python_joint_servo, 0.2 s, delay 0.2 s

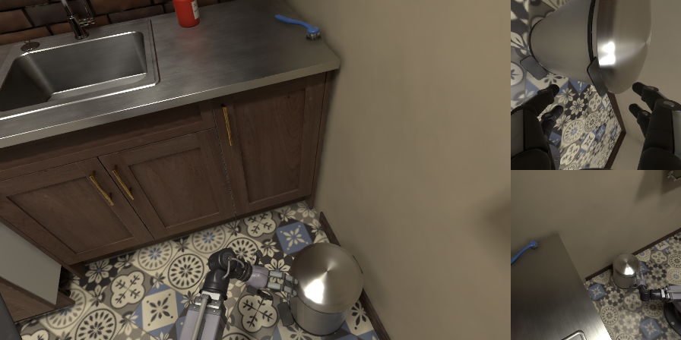R joints -62 4 4 -49 -91 90, 438 344 371, 66 -36 -66, 58 -31 75, 108, tips 18 -62 147, 18 62 147, -18 61 146, -18 -61 147. Torso joints 204. Camera 324 18 1410, 13 64 -76, 96 -29 -7
arm.servo_j([-1.089, 0.004, 0.004, -0.848, -1.580, 1.576])
arm.gripper.move(0.108)
arm.move_thumb(0.018, -0.062, 0.147)
arm.move_index(0.018, 0.062, 0.147)
arm.move_middle(-0.018, 0.061, 0.146)
arm.move_ring(-0.018, -0.061, 0.147)
torso.move(0.204)

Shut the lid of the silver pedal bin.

arm.servo_j([-1.249, 0.003, 0.003, -0.928, -1.673, 1.645])
arm.move_index(0.018, 0.062, 0.146)
arm.move_middle(-0.018, 0.062, 0.146)
arm.move_ring(-0.018, -0.061, 0.146)
